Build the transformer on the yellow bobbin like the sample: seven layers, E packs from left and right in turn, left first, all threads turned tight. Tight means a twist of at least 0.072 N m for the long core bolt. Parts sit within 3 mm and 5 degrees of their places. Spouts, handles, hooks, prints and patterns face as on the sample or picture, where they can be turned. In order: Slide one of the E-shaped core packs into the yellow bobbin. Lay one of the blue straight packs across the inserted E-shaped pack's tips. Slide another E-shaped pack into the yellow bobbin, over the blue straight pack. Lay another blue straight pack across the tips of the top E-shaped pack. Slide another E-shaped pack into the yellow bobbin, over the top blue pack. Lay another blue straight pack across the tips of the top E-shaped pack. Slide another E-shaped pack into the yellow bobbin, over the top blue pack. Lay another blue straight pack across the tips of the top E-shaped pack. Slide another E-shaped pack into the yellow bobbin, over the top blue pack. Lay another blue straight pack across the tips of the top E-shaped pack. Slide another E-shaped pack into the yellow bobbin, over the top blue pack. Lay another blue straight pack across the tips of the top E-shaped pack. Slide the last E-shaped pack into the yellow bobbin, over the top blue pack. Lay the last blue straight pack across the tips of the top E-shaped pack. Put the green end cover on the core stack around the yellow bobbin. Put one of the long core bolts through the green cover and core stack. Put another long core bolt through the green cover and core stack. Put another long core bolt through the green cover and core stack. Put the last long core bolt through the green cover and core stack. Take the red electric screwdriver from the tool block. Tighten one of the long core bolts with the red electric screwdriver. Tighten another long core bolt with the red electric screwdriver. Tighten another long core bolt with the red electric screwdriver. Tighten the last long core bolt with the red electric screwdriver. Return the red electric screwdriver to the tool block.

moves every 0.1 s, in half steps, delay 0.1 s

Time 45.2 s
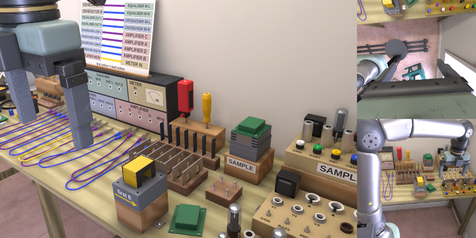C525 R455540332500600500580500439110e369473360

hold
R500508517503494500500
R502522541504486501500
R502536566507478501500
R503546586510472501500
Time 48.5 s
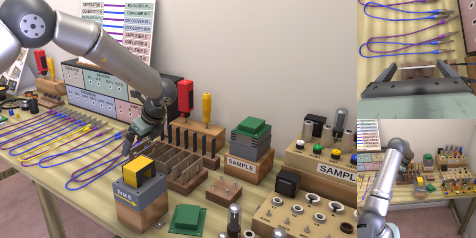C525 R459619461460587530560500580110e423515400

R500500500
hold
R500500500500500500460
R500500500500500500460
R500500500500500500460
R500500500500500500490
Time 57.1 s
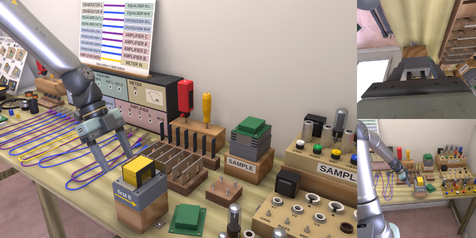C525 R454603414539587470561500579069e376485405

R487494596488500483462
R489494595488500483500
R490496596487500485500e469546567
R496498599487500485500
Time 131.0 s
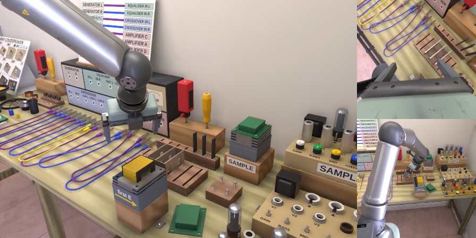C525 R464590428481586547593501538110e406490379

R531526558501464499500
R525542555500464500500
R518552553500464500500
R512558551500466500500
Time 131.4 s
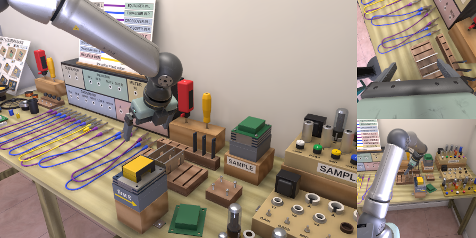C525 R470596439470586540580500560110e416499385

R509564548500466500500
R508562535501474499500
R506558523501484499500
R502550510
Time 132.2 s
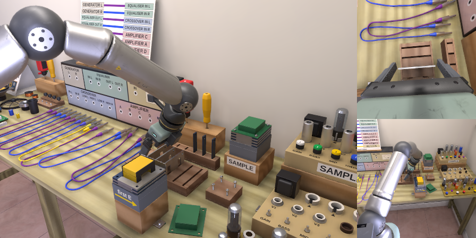C525 R472619451460586531561500580110e429520396

R500500500500500500500
hold
hold
R500500500500500500460
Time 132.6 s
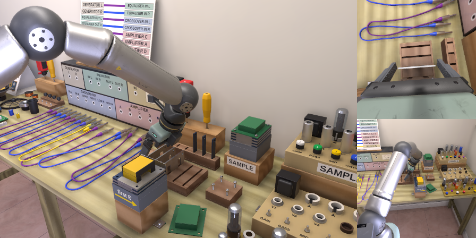C525 R472619451460587530561500580110e429520396

R500500500500500500460
R500500500500500500460
R500500500500500500490
R500496500500500500490
R500472500500500500490
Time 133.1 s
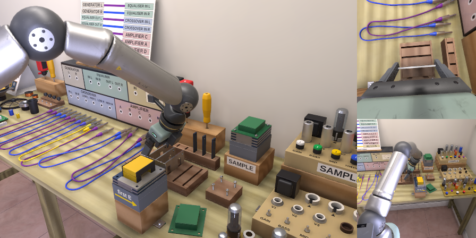C525 R472619451460587530561500580096e429520396

R499448499497500497500
R496444496490500487500
R494454494483500478500e445442522
R493460493480500472500e438442526
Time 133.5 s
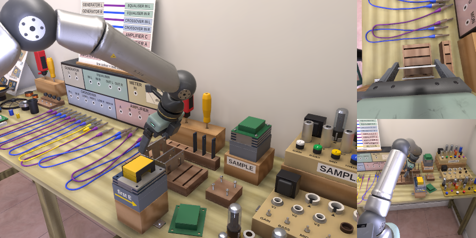C525 R472610450464589527561500579096e424514396

R491464492478500471500
R490472487478500471500
R486478486478500471500
R484484482477500472500
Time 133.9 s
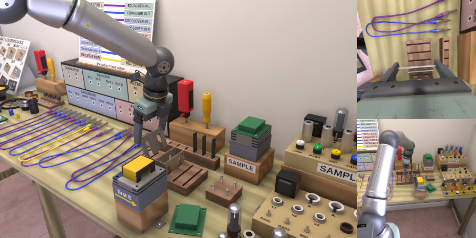C525 R470603448485598512561500579096e410502401

R484486482477500472500
R484488482478500471500
R483488480478500471500
R483486480477500472500
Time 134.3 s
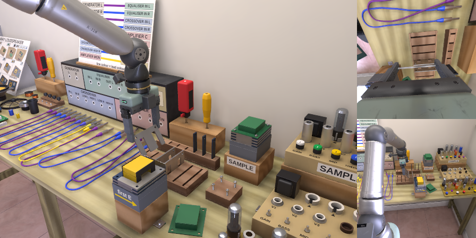C525 R466599444507600495561500579096e397494405

R483486480475500471500
R481488479477500469500
R480488478478500471500
R477496469477500472500
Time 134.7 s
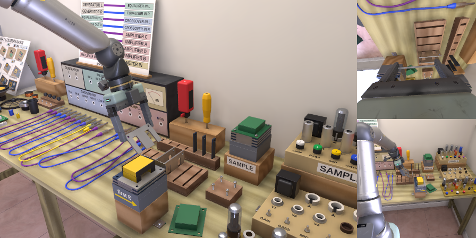C525 R462597440529593478561500579096e384491410

R475504462477500472500
R472510457477500472500
R470514451477500472500e433518543
R468518447478500471500
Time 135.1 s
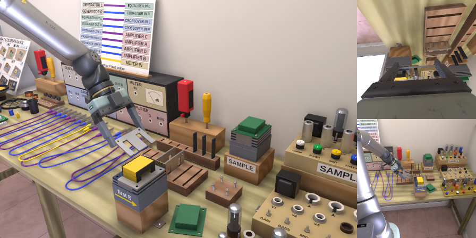C525 R457597431548580463561500580096e371491416

R468518447478500471500
R468516450477502472500
R472514454480502475500
R488508461486500480500
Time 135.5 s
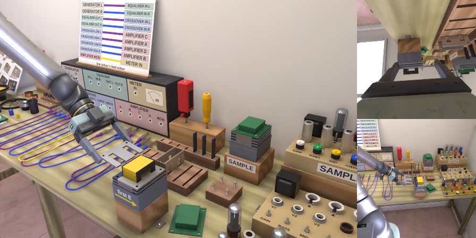C525 R449602419565558450561500579096e352501431

R504504470491500489500
R507502484
hold
hold
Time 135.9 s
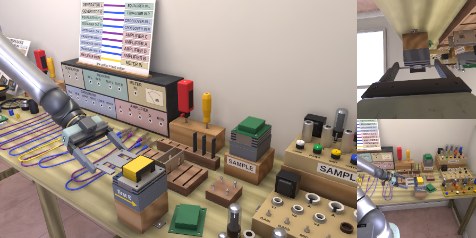C525 R449602413569550447561500579096e350505434

R500500500
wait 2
R510500493
R520500486499500499500
R524500481
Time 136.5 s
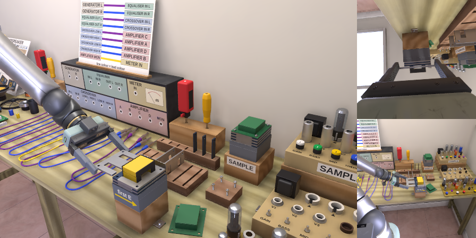C525 R451603412569550447561500579096e351506435

R522500483
R522500483
R521500484
R520500486
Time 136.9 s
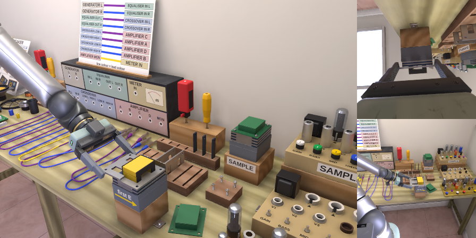C525 R456603408569550447561500579096e354507436

R518500487
R511500491
hold
hold
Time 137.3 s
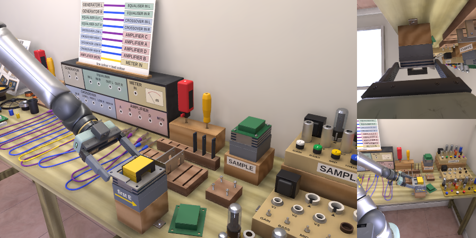C525 R459603406569550447561500579096e356508437

R500500500
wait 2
R500500500500500500510
R500500500500500500509
hold
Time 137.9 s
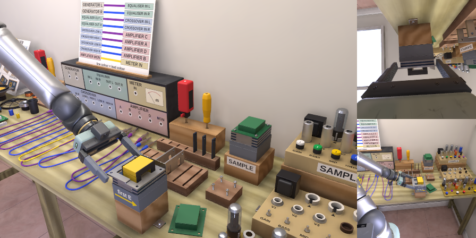C525 R459603406569550447561500579105e356508437

hold
R497500503
R486500512
R475500520
R478500517
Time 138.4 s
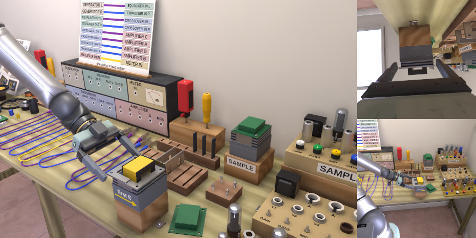C525 R456603408569550447561500579105e354507436

R487500510
R493500504
hold
R500500500
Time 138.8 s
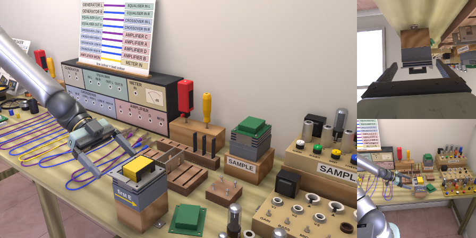C525 R454603409569549447561500579105e353507436

R500500500501500501464
R500500500
R500500500500500500500
hold
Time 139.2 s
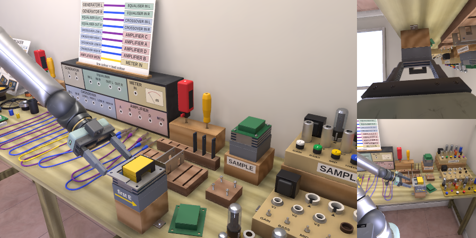C525 R454603409569550447561500579069e353506435

R503500500
R511500491
R520500486
R521500484
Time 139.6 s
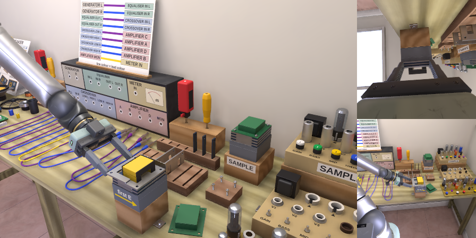C525 R456603408569550447561500579069e355507436

R520500486
R514500488
R508500491
hold
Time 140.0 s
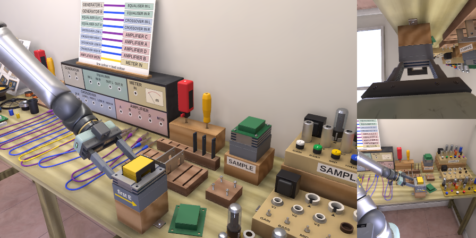C525 R459603406569550447561500579069e357508436

hold
hold
R486490517
R477480539
R499480558
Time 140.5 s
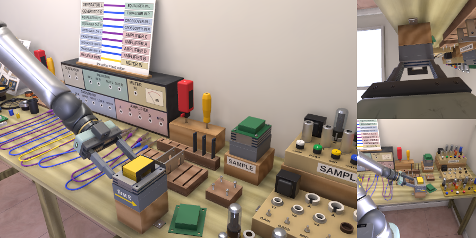C525 R458602407569550447561500579069e356507435

R532486576500500500462
R549488584e537514511
R554490583501500501500e540522514
R558496581
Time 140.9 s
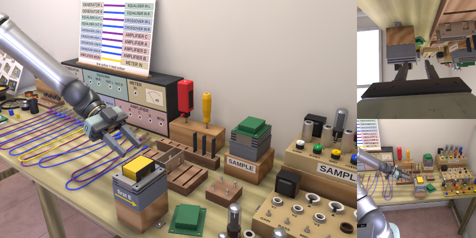C525 R463598422569550447561500579031e360506435

R561500578
R565506574
R568510571
R570514568
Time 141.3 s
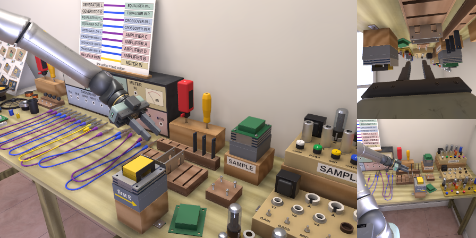C525 R477598440568551447561500579031e372514439

R570518565
R572520564
R570520563501498501500
R560522544
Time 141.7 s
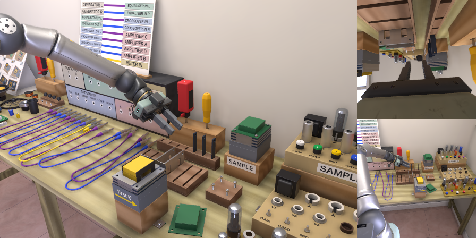C525 R494603457568551447561500579031e391533442

R547524523
R535524507
R525522494
R513514493
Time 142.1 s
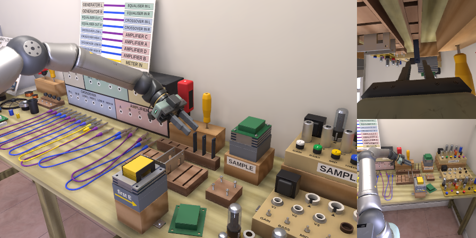C525 R504607461568552448561501579031e397541442

R504506499
hold
hold
R500498500500500500470
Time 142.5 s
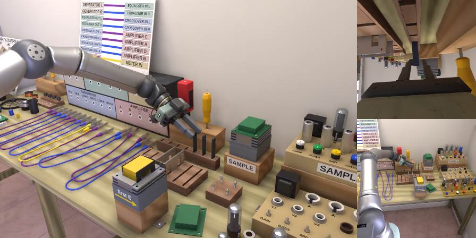C525 R505609460568552448561500580031e399542442

hold
R500500500
hold
R500496500
R500474500
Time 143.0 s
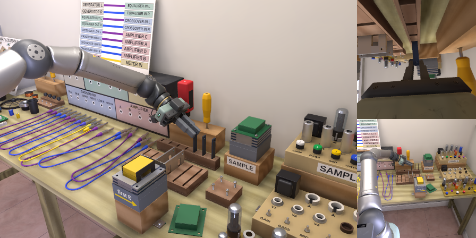C525 R505609460568552448561500580015e399542442

R500446500
R496424496506504500500
R490416490510508501500
R483428480517514503500
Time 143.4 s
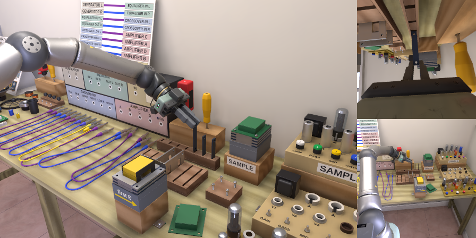C525 R505596460567553448562498578015e397532438

R477448472524518504500
R475466462527520504500
R475476457530522504500
R475486454530522504500
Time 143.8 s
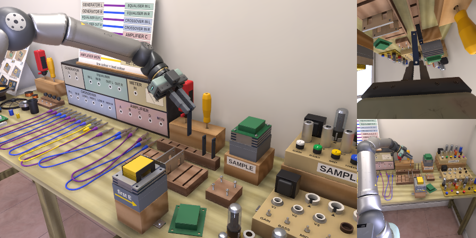C525 R500586454560563450571488570015e395521433

R474488452528522505500e485446466
R475490454528520505500
R477490452528520505500
R475490451528522505500
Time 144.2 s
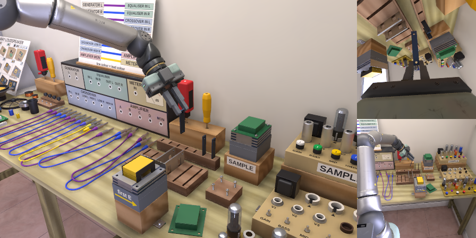C525 R495583444550575457581476553015e392508425

R475488454530522504500
R475488454530520504500
R475488451528520505500
R475490454528520505500
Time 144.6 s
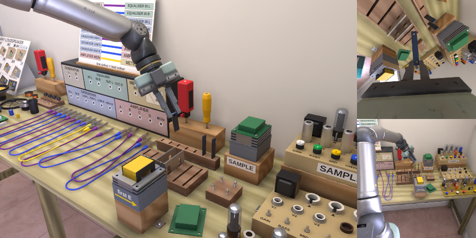C525 R488580432541586470590468530015e389494411

R477492452527520504500
R477498449527522504500
R477504449528522505500
R478508448530520504500
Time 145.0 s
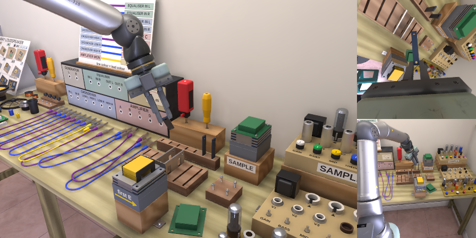C525 R484579422535592481594466510015e387488402

R481512445530520504500
R479516444528520505500
R479518444528520505500
R479516444530520504500
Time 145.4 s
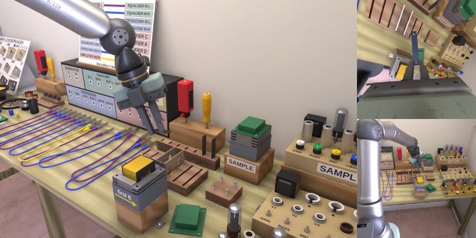C525 R478583408530595499594470485015e385481387

R479516444530520504500
R481516442528520505500
R481516442528520505500
R482516444530520504500
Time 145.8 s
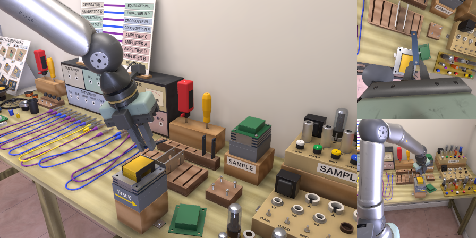C525 R474586397528595514592478467015e384479378

R481518445530520504500
R479526449528522505500
R478534459527520504500
R480544475524516504500
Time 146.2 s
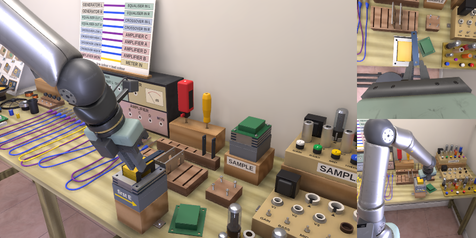C525 R469591384529590533584492447015e386478367

R483550486520514503500
R487542496511508503500
R492528503
R496514504
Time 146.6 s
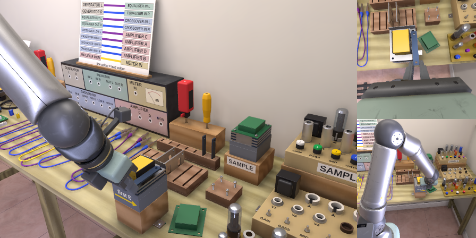C525 R466600381531586541580500439015e391480364

hold
R500500500501500499500
hold
hold
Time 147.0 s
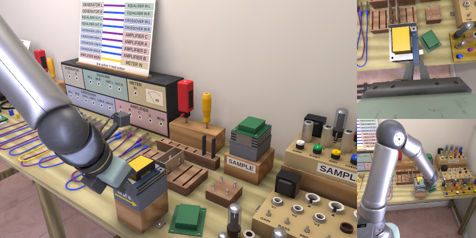C525 R466602381531586541580500439015e392480364

hold
R500500500500500500510
R500500500500500500508
hold
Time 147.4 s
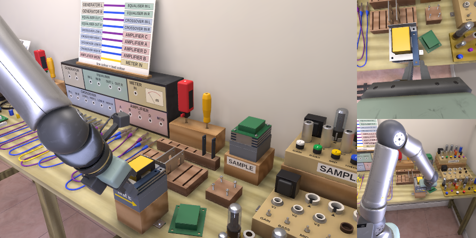C525 R466602381531586541580500439025e392480364

hold
R496500493
R487500482
R484500479
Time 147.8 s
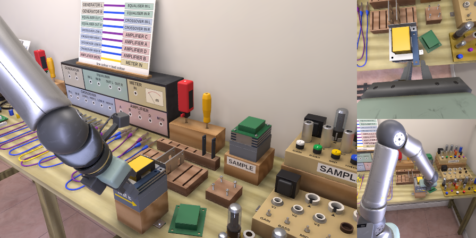C525 R465602380531586541580500439023e391480364

R487500485
R493500490
hold
hold
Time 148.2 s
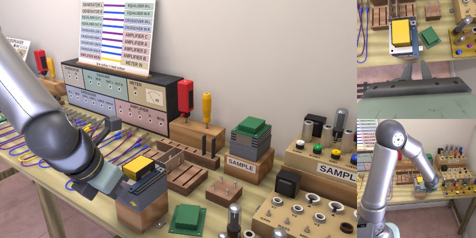C525 R462602377531586541580500439023e390480363

R500500500499500501477
R500500500
hold
hold
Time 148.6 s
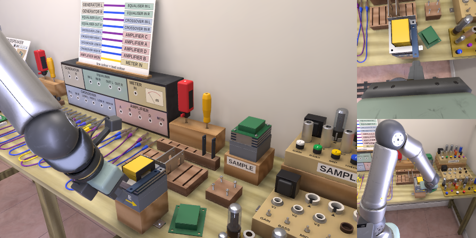C525 R462602377531586541580500439000e390480363

R501500501
R507500510
R513500518
R514502520e509504514
R513500518
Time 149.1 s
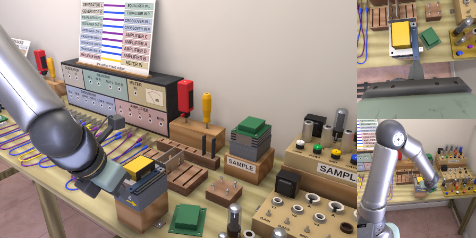C525 R464602380531586541580500439000e392480365

R510500513
R506500508
hold
hold
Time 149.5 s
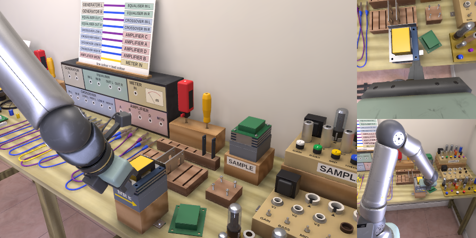C525 R466602383531586541580500439000e392481366

hold
R498480490493494499500
R495462482486488497500
R500458489479482496500
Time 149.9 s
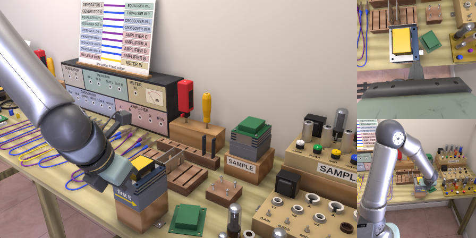C525 R466599381530587538581497442000e388479366

R507466501473478496540
R511472508470478496540
R511472508470478496540
R511472508470476496540
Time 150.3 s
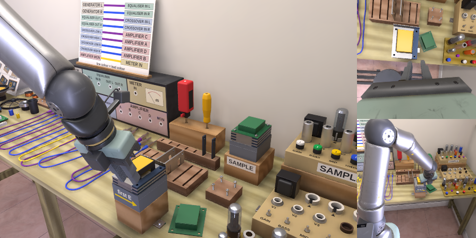C525 R467592381528592526589486456038e384477369

R511474511470476496540
R512480520470478496534
R512484531470478496500
R511492544473476496500
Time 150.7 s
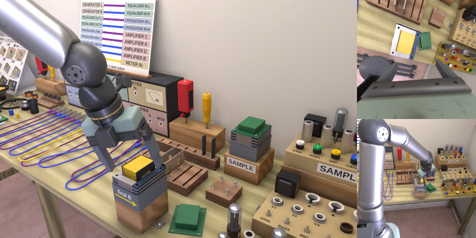C525 R470586385527596508594475479110e381477375

R511498555473476496500
R511500561470478496500
R511500563470478496500
R511500563472476495500
